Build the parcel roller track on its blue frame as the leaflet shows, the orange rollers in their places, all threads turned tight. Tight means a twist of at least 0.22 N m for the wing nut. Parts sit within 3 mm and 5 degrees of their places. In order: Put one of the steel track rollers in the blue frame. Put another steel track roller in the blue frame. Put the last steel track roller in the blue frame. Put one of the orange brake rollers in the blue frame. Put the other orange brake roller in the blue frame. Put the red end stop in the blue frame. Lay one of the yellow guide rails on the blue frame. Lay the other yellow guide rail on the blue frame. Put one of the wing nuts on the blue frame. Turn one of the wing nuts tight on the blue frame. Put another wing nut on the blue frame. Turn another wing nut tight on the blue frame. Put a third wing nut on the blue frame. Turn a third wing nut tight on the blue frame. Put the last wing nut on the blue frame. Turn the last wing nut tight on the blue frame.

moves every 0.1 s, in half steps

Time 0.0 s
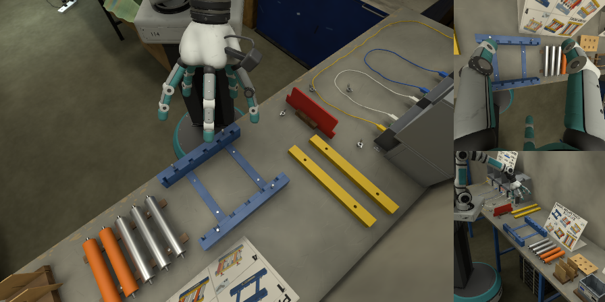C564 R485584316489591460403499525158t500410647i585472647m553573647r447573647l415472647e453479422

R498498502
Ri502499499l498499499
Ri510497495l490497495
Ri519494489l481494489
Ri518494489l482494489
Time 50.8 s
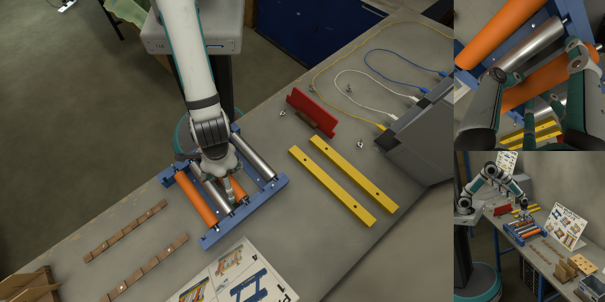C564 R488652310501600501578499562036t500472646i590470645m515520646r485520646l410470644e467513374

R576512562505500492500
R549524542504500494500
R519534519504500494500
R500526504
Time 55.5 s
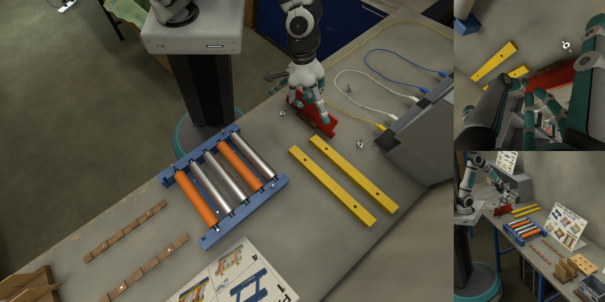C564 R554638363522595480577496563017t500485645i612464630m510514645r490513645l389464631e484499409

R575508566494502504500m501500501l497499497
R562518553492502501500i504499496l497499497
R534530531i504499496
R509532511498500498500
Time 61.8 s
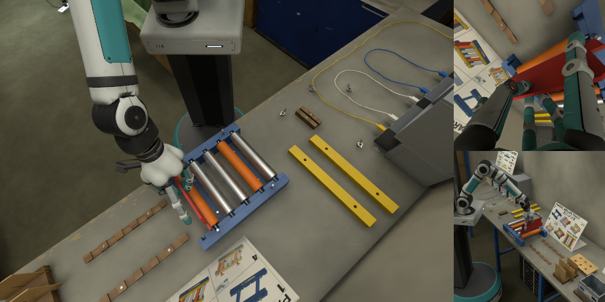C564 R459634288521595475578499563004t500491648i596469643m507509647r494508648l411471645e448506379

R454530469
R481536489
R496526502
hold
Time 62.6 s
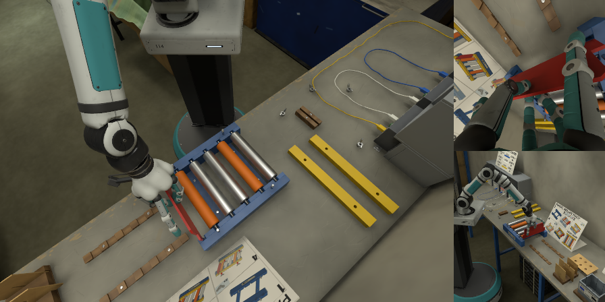C564 R454641283520595475578500563004t500491648i596469643m507509647r494508648l411471645e445511373

hold
R500496504
hold
hold
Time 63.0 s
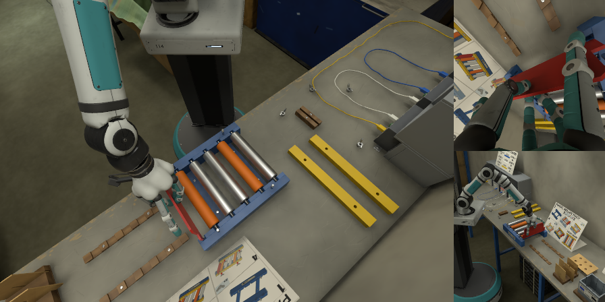C564 R454641283520595475578500563004t500491648i596469643m507509647r494508648l411471645e445511373

hold
R498500504500498500500
R498504504
R498510504498498500500
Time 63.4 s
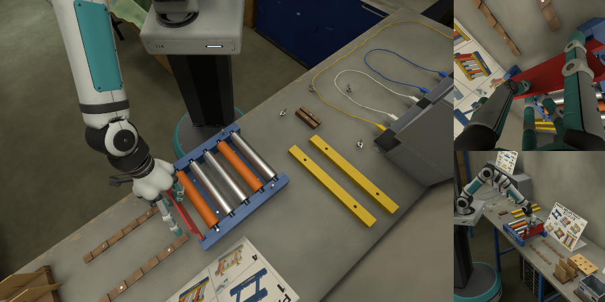C564 R454642284521595475577500563004t500491648i596469643m507509647r494508648l411471645e445511373

R498514504t501510494m495495496r508490492
R498518504
R498520502
R498528502
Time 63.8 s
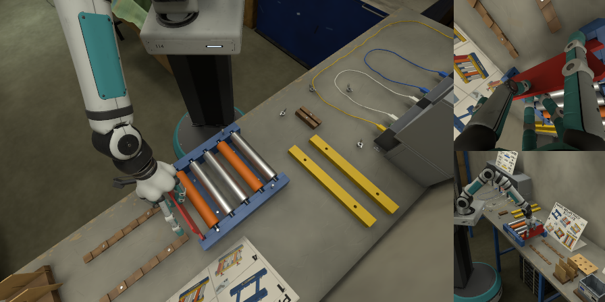C564 R454646284521594474577500564004t500491647i596469643m507509647r494508648l411471645e445513371

R498534502
R498536502
R498528502500500500500
R498514504
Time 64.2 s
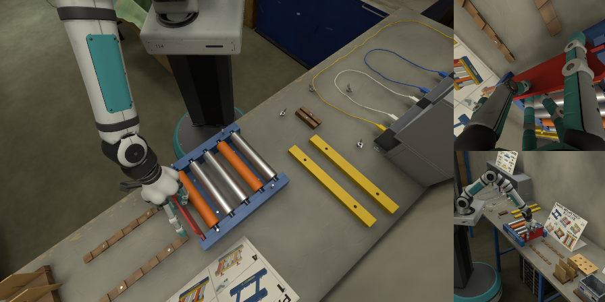C564 R454654284521594475577500564004t500491647i596469643m507509647r494508648l411471645e445517366

R498502502
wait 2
Rt501507496m496496497r506492495
R500496502t500502499i501500499m498499499r502497498
Rt500499500i501500500m500501500r500501500
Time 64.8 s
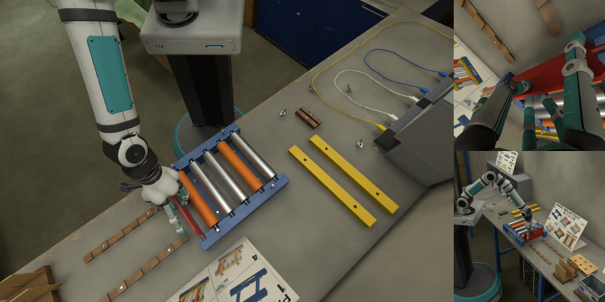C564 R454654284521594474577500564006t500490648i595469643m507509647r494508648l411471645e445517366

R498494504i501500500
Rm501501500r500501500
R498496502t500500499r500501499
Rt500497499i503499498m502502499r498502499l497499499
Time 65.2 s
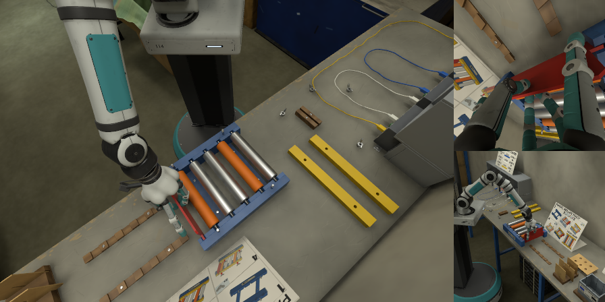C564 R454653284521594474577500564009t500489647i595469643m508511648r493510648l411471645e445517366

Rt500493499i507498495m503504499r496504499l490497495
Ri508497494m503504499r496504499l484495491
R498492502i512496491m501503500r498503500l485495490
R498472502r499502500l488496491
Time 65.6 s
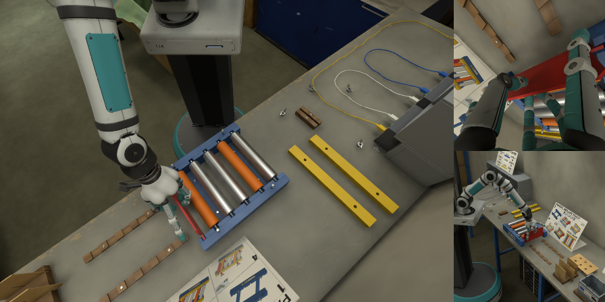C564 R454652284521594475577500564019t500482646i602467639m510514646r490514647l395466636e445517367

R504448504t500498500m501502500r499502500l491497493
R522428508502500502500t500495500i508497493m503504500r497505500l494498495
R543422509504500504500t500492500i504499496m505507500r495507500
R571438515503502508500t500490500i504499496m506508500r494509500
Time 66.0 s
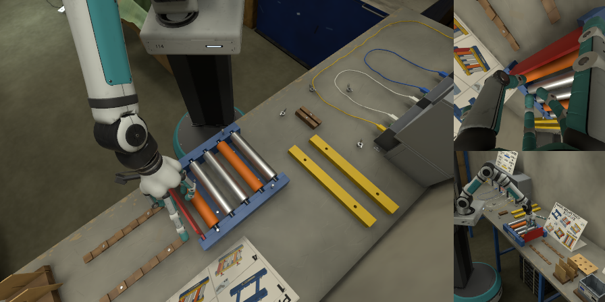C564 R460638285518595476577501563031t500476646i610464632m513519646r486519647l388463630e448510374

R593462519501502510500t500490500m507509500r493509500l499500499
R605480522495502510500r495506500
R607488522491504507500
R607494524492504503500i501500499
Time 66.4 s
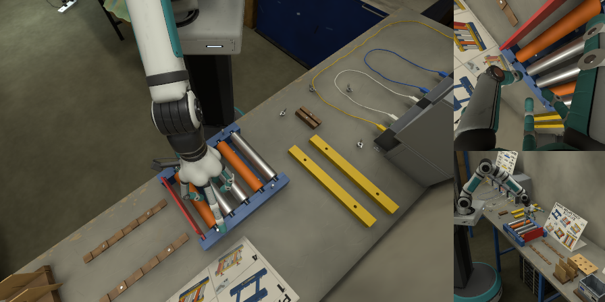C564 R483634289511595472578509561048t500468646i612464630m519526646r481526647l388463629e459506380

R607498524492502499500
R605498524492500495500
R605498524494498494500
R605498522499498492500
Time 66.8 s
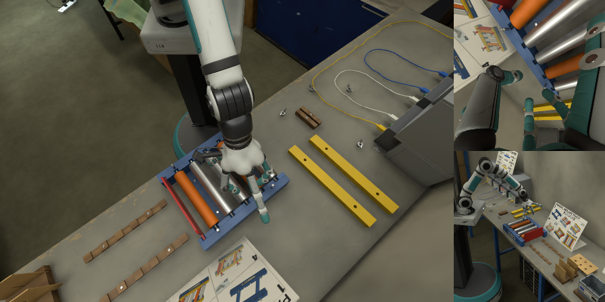C564 R507634294513594468579510561049t500468646i613464629m519527646r481526647l387463629e468506383

R605498522503498492500
R605498522503498492500
R605498524504498494500
R605496522510498497500
